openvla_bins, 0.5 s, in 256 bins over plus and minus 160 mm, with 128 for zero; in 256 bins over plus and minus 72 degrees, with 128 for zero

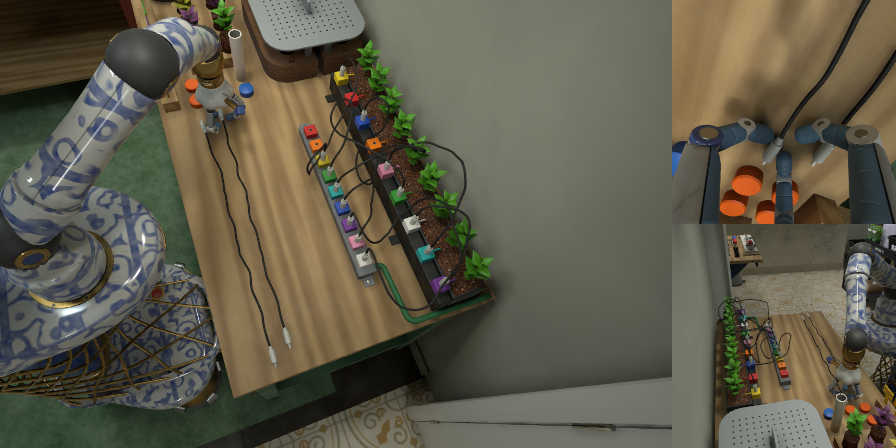R -303 -271 1115, -9 42 90, -94 26 -22, 26, tips 0 -21 133, 19 11 132, -18 10 133. Base. Camera 929, 9 -41 -90

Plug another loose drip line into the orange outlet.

127 130 133 128 128 128 35 128 132 128 124 126 128 131 126 128 128 128 128
